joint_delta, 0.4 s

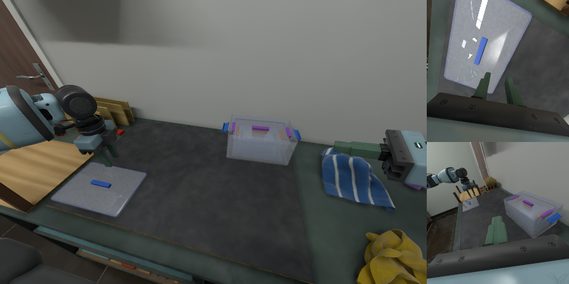R joints 115 71 -86 110 -30 35 -65, 528 -197 243, 32 91 -26, 94 -33 0, 0. L joints 122 73 -94 101 91 -89 -51, 479 441 96, 0 0 -100, 98 19 0, 32. Torso joints 388. Base. Camera 203 20 480, 74 18 -64, 24 -97 0

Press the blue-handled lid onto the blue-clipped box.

R500500500499500500500500 L460599495589476538396501 B500500500
